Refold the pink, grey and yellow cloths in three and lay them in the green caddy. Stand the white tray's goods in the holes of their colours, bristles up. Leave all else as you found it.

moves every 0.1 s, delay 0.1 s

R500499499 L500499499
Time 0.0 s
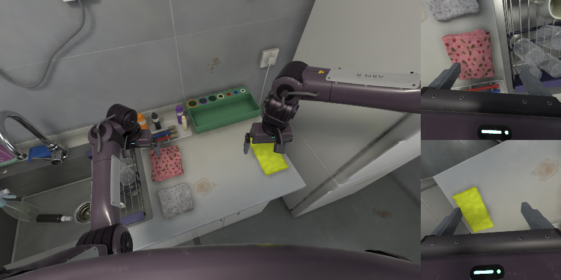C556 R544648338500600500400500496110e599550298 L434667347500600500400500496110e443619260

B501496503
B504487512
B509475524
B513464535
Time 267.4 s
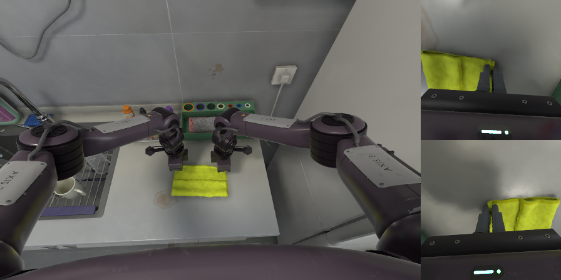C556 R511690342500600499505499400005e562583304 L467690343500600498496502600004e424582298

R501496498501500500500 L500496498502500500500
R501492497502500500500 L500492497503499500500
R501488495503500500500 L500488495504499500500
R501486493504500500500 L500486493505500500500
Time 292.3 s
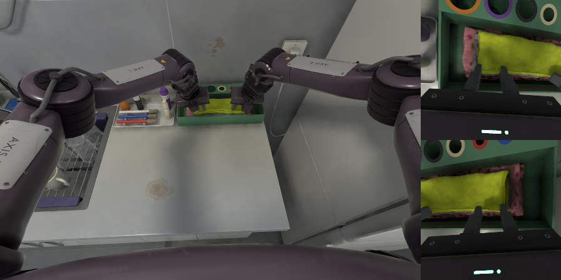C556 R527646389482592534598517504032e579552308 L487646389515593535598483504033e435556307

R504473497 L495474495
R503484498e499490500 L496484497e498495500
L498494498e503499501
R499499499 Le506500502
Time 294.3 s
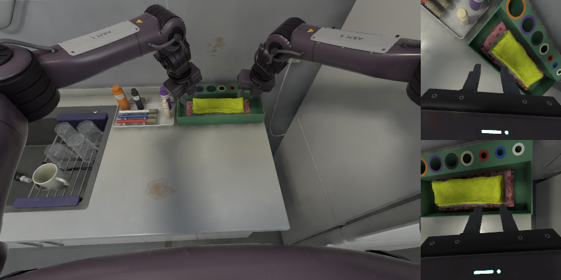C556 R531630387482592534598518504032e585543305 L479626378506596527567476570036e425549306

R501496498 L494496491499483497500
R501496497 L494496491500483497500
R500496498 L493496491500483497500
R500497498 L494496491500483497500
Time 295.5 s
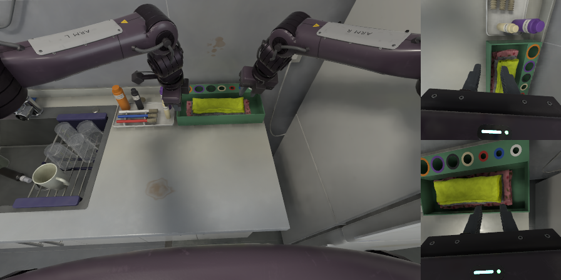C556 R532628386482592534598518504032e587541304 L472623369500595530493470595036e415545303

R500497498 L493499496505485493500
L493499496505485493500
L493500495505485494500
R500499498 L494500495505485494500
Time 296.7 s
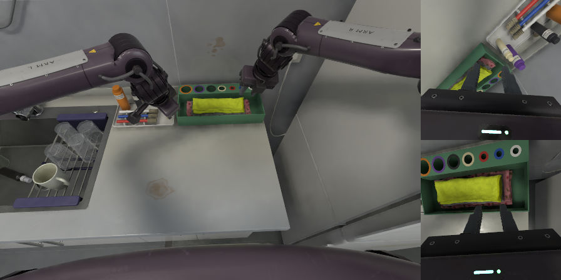C556 R532627386482592534598518504032e587541304 L463624367499586551427465558039e400553295

L494501500505486492500e494506496
L495501501506487491500
L494501501506487490500
R500499499 L495501502506487490500
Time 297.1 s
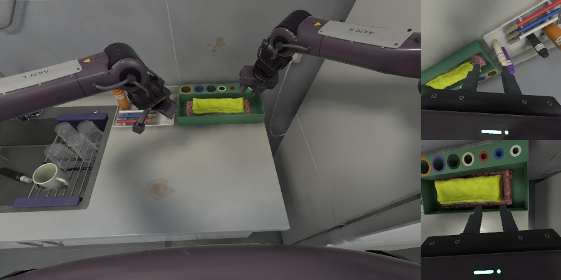C556 R532627386482592534598518504032e587541304 L460625367498582558411473536039e396555292

L495502502506487490500
L495502503506488490503
L494502504506488490500
L494502504506487490500
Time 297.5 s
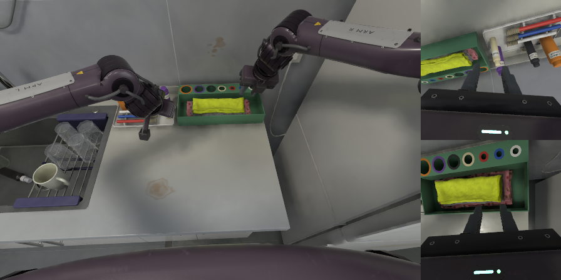C556 R532627386482592534598518504032e587541304 L458626369499576565402485515039e393559289

L495502504505488491500
L496502504505490492500
L497501503504492493500
L498501501503494495500
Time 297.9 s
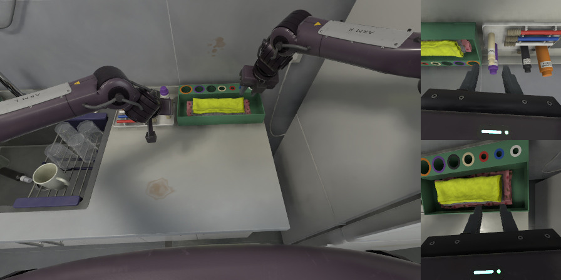C556 R532627386482592534598517504032e587541304 L456627371497572569400498498042e391562287

hold
L500500499500499499500
hold
hold
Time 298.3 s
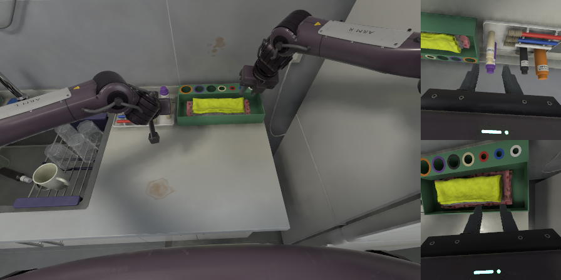C556 R532627386482592534598517504032e587541304 L456628372497571570400500495042e391563286

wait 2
L501499499
hold
L501499500
hold
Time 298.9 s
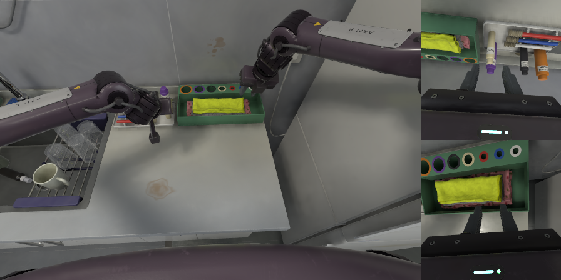C556 R532627386482592534598517504032e587541304 L456628372497571570400500495042e391563286

hold
hold
R498499497500499500500
R490500489498495499500
R476502475496490496500e485494506
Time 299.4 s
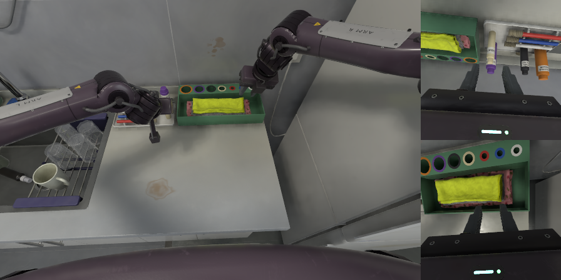C556 R530627384482593532598517507032e586541304 L456628372497571570400500495042e391563287

R463505458494484493500e479487507
R459509440492479490500e472482508
R467512426490475486500e467478507
R482515416488474482500e462475505
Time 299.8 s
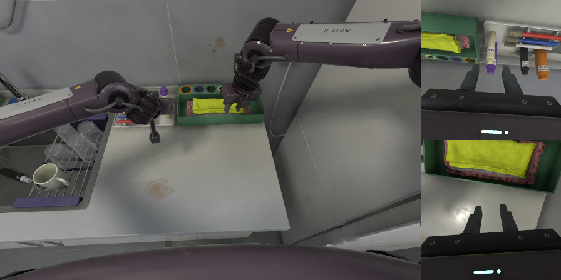C556 R514631360489598516593505536032e577532307 L456628372497571570400500495042e391563286

R503515413487475478500e461473502
R524512417487477476500e461473498
R540507427488480475500e464474495
R549501440490484476500e467479494
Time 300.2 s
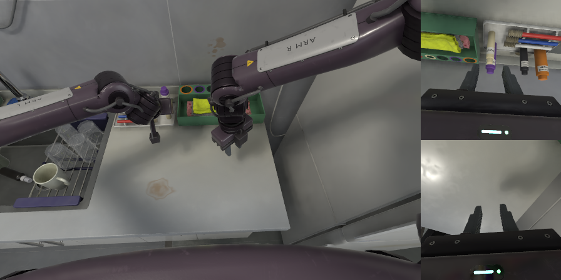C556 R525637321527596498570482570032e561520306 L456628372497571570400500495042e392563287

R548495455492489479500e474484494
R540493469494493483500e479488494
R526494482496496489500e486493496
R512497492e493498499
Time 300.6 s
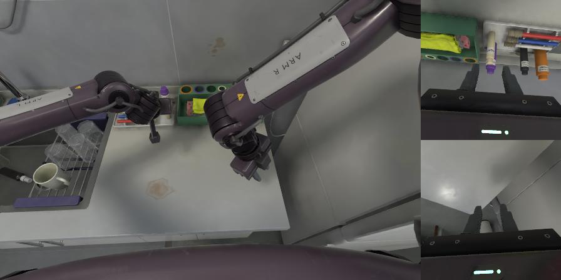C556 R539634310546589494558475577032e552514304 L456628372497571570400500495042e392563287

Re498500500
R501500499500500500500
hold
hold
hold
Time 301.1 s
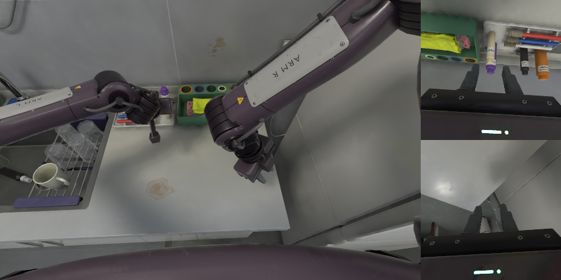C556 R539634309547588494558474578032e552514304 L456628372497571570400500495042e392563287

hold
R501500500
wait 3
L500499498
L498499498e499497500 B500500498
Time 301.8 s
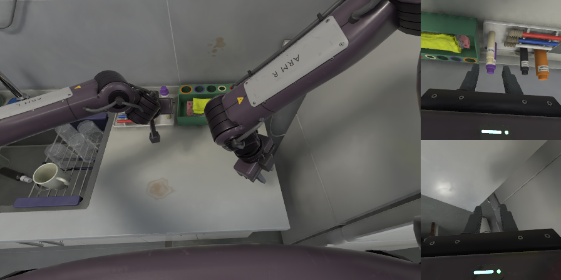C556 R540634310547588494558474577032e552514304 L456628372497571570400500495042e391563287

L495499497501499500500e499495499 B500500495
L493499497501498500500e498498498 B500500493
L492498496500498500500 B500500491
L490499495500498501500 B500500490
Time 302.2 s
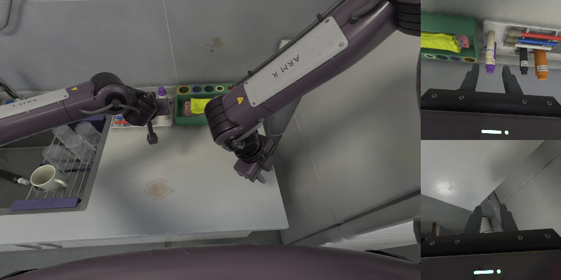C556 R540634310547588494558474577032e552514304 L453628371495571570400501493042e390562285

L488499495500498501500 B500500488
L486499494500497500500 B500500486
L485498493500497500500 B500500484
L483499493500496500500 B500500483
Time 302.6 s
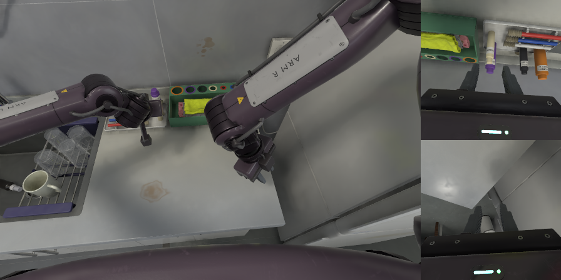C556 R540634310547588494558474577032e552514304 L447627369492571570401500489042e386561282

L482499492500496500500 B500500482
L481499491500496500500 B500500481
L479499490500496500500 B500500479
L479500490500496500500 B500500478
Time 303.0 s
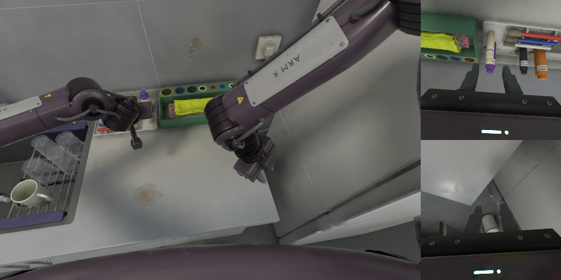C556 R540634310547588494558474577032e552514304 L437628366488571569402500483042e382561276

L479499489500496500500e492494488 B500500478
L478499489500495500500 B500500478
L478499488500495500500 B500500477
L478500487500495501500 B500500476
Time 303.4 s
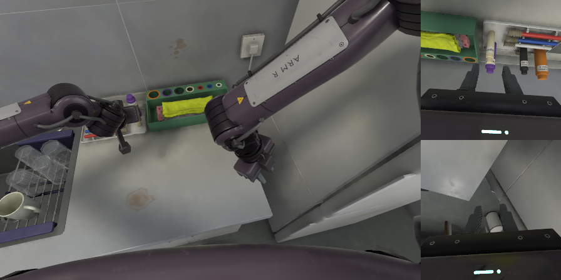C556 R540634310547588494558474577032e551514304 L426628361483571568403500475042e377559268

L478499487500495501500 B500500476
R501499499 L478499486500496500500 B500500477
L479498486500496500500 B500500477
L480499486500495500500 B500500478
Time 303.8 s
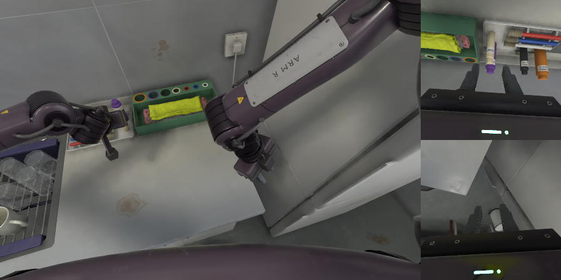C556 R540634310547588494558474577032e551514304 L416628355478571567405500468042e373558261

L481499486500495500500 B500500478
L481499486500496500500 B500500479
L483499487500496500500 B500500480
L484499487500496500500 B500500481
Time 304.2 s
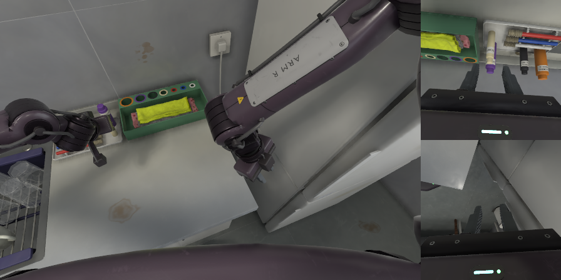C556 R540634310547588494558474577032e552514304 L408628350474571565407500463042e370556254

L485499488500497501500 B500500482
L487499489500497501500 B500500484
L488499489500497500500 B500500486
L489499490500497500500 B500500487
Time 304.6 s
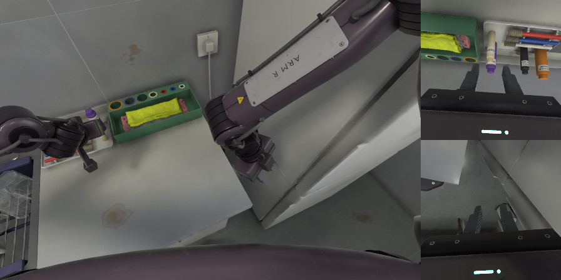C556 R540634310547588494558474577032e552514304 L402628345471571564409500458042e369555248

L491499491500498500500 B500500488
L494499493500498500500 B500500490
L495499494 B500500493
L496499496500499500500 B500500495
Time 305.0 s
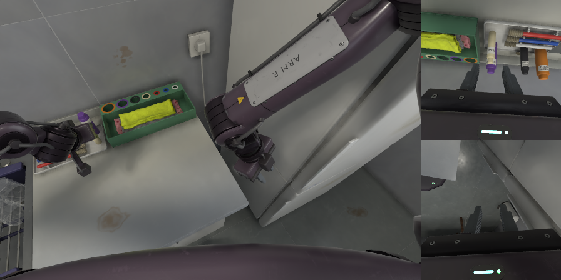C556 R540634310547588494558474577032e552514304 L398628342469571563410500456042e368554245

L497499497 B500500496
L499499498
L501499498
hold
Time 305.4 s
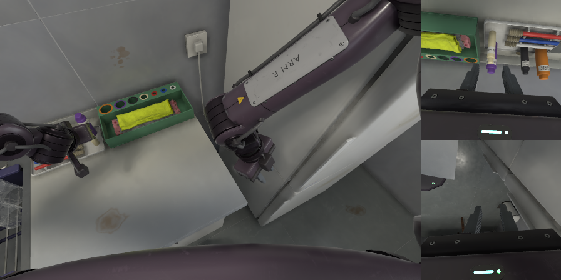C556 R540634310547588494558474577032e552514304 L397628342469571563411500455042e368554244

hold
L499502502
L497507506
L496511509
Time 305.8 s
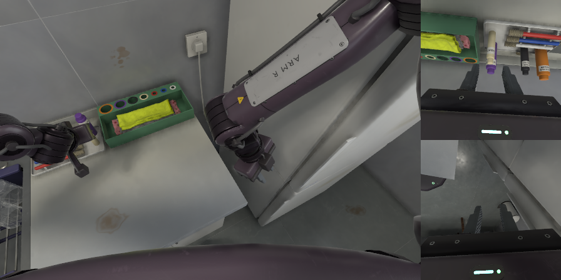C556 R540634310547588494558474577032e552514304 L396629344469571563411500455042e368554245

L495513511500500500497
L494515513
L493516515
L493517515
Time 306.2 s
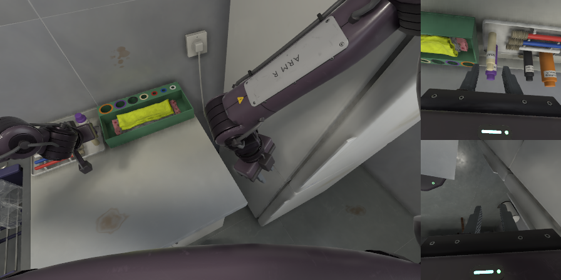C556 R540634310547588494558474578032e552514304 L393637350469571563411500455042e369557249

L493517514501500501496
L493515514
L494513512
L496510509
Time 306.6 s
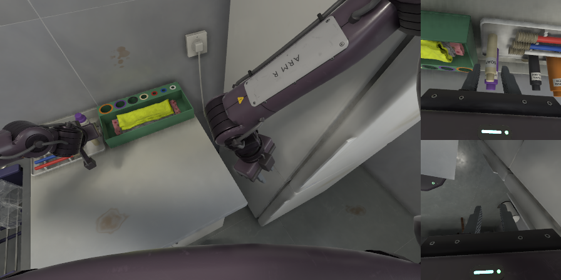C556 R540634310547588494558474578032e552514304 L390644356468571563411500455038e371560254

L498507506
L499503503
L500500500
hold
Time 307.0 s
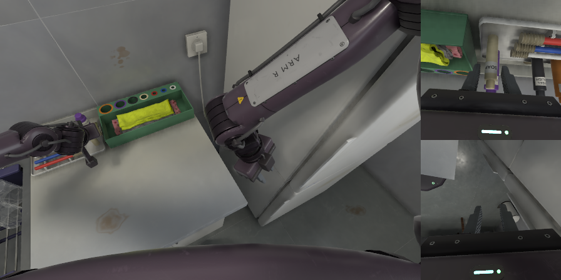C556 R540634310547588494558474577032e552514304 L389646358468571563411500455038e372561256

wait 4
L502499500
hold
hold
hold
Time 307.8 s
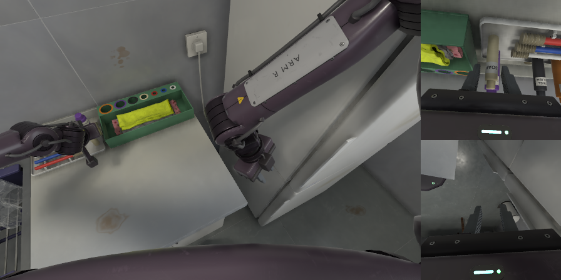C556 R540634310547588494558474577032e552514304 L389646359468571563411500455038e372561256

L500498498500500500494
hold
L500499499500500500493
hold
L501499499
